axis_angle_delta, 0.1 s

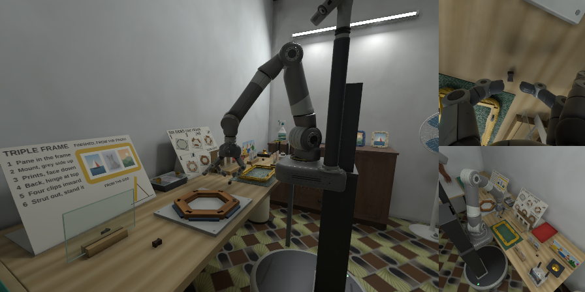R 388 163 42, 1 1 -100, 96 27 1, 28, tips 0 -26 158, 30 125 157, 0 25 160, -30 125 157. Base. Camera -61 1073 361, 48 -86 -16, -87 -49 0

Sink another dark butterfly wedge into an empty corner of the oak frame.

position: 0.0 -0.1 -0.8; rotation: -0.58 -0.81 -0.01 0.5; gripper: 1.9; thumb: 0.0 0.5 0.0; index: 0.0 0.0 0.0; middle: 0.0 -0.5 0.0; ring: 0.0 0.0 0.1
base: 0.0 0.0 0.0
